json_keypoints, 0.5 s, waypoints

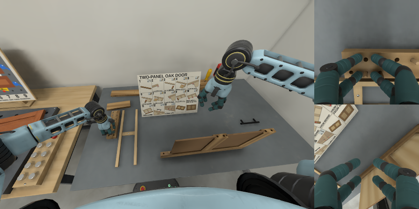R 403 -270 299, -1 0 -100, -70 -71 0, 21, tips 19 -18 131, 19 19 131, -19 19 131, -19 -18 131. L 455 260 37, 0 0 -100, 100 0 0, 14, tips 18 15 131, 19 -15 131, -19 -15 131, -19 15 131. Base. Camera 129 -8 667, 62 -7 -78, -10 -99 0
{"right": {"points": [403.7, -269.8, 418.9, 417.3, -255.1, 298.8, 388.7, -284.3, 299.0], "thumb": [18.6, -18.3, 131.0], "index": [18.6, 18.8, 130.8], "middle": [-18.6, 18.7, 131.2], "ring": [-18.6, -18.4, 130.9]}, "left": {"points": [454.2, 260.1, 157.0, 471.6, 259.5, 37.1, 437.8, 259.7, 36.9], "thumb": [18.3, 15.0, 130.8], "index": [18.6, -14.9, 130.8], "middle": [-18.6, -15.3, 131.2], "ring": [-18.6, 15.1, 130.7]}, "base": [0.0, 0.0, 0.000]}

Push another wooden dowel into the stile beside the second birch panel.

{"right": {"points": [403.7, -269.7, 418.9, 417.4, -255.0, 298.8, 388.6, -284.3, 299.0], "index": [18.6, 19.7, 130.7], "middle": [-18.6, 18.9, 131.2], "ring": [-18.6, -18.6, 131.0]}, "left": {"points": [453.9, 259.9, 156.6, 464.4, 259.4, 36.6, 444.4, 259.5, 36.6], "thumb": [18.3, 6.8, 130.8], "index": [18.6, -7.1, 130.8], "middle": [-18.6, -8.2, 130.8], "ring": [-18.6, 10.1, 130.8]}, "base": [-0.1, -0.2, 0.000]}
